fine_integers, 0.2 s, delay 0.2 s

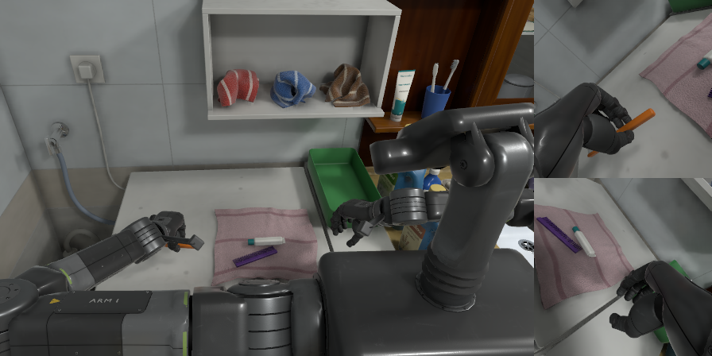R 421 -8 93, 13 8 -99, 82 55 15, 29, tips 15 25 125, 21 69 125, 4 69 125, -12 70 122, -28 71 109. L 430 405 72, 28 -4 -96, -95 13 -28, 8, tips 15 -34 125, 21 -57 126, 4 -58 124, -13 -56 121, -28 -54 109. Base. Camera -301 249 786, 81 -7 -58, -6 -100 3
42109,-836,9319,14400,27010,2028,2867,1514,2513,12476,2119,6857,12549,370,6902,12537,-1242,6964,12210,-2795,7096,10896,42969,40547,7190,-19244,22168,-3196,821,1451,-3392,12476,2066,-5673,12566,401,-5755,12444,-1279,-5579,12141,-2761,-5357,10892,0,0,0

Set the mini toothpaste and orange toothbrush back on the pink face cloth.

42113,-843,9338,14403,27007,2034,2875,1501,2526,12476,2117,6863,12547,373,6909,12534,-1239,7034,12208,-2791,7114,10897,41886,36288,6715,-20612,21607,-2445,0,1428,-4357,12137,2061,-4997,12339,405,-5652,12397,-1248,-5397,12088,-2751,-5329,10886,9,-6,-2
